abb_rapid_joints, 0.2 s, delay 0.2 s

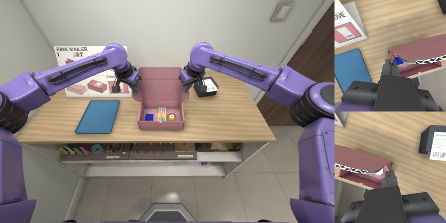R joints 105 27 78 78 -59 -85 46, 633 -91 189, 28 14 -95, 48 -88 1, 2. L joints 106 36 78 81 -58 -85 42, 633 150 185, 28 -14 -95, -46 -89 -1, 6. Torso joints 707. Base. Head 0 50. Camera 127 0 619, 64 0 -77, 0 -100 0
T_ROB_R: MoveAbsJ [105.3,27.3,78.4,77.9,-58.5,-85.1,46.2], vmax, fine, tool0;
T_ROB_R: g_MoveTo 1.8;
T_ROB_L: MoveAbsJ [105.5,35.6,77.6,81.4,-58.4,-85.0,42.2], vmax, fine, tool0;
T_ROB_L: g_MoveTo 6.2;
Set_torso [707.1];
Set_base [0.0,0.0,0.0];
Set_head [-0.1,50.0];

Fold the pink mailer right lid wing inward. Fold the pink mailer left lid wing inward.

T_ROB_R: MoveAbsJ [111.4,27.5,70.7,90.6,-71.1,-77.7,76.5], vmax, fine, tool0;
T_ROB_R: g_MoveTo 15.8;
T_ROB_L: MoveAbsJ [110.9,37.6,70.6,94.9,-72.5,-77.6,71.6], vmax, fine, tool0;
T_ROB_L: g_MoveTo 0.2;
